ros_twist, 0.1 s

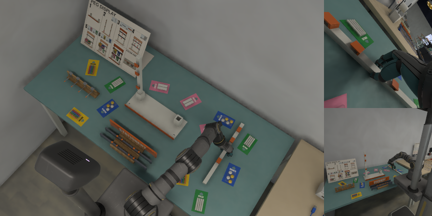R 588 -148 776, 0 0 -100, 2 -100 0, 15, tips 13 26 105, 20 54 105, 5 54 105. Base. Camera -93 -154 2453, 37 23 -90, 59 -81 4

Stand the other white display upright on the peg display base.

twist: {linear: {x: 0.000, y: 0.010, z: 0.091}, angular: {x: -0.04, y: -0.04, z: -0.04}}
gripper: {position: 0.000}
thumb: {thumb_x: 0.000, thumb_y: 0.000, thumb_z: 0.000}
index: {index_x: 0.000, index_y: 0.000, index_z: 0.000}
middle: {middle_x: 0.000, middle_y: 0.000, middle_z: 0.000}
cmd_vel: {linear: {x: 0.000, y: 0.000}, angular: {z: 0.00}}
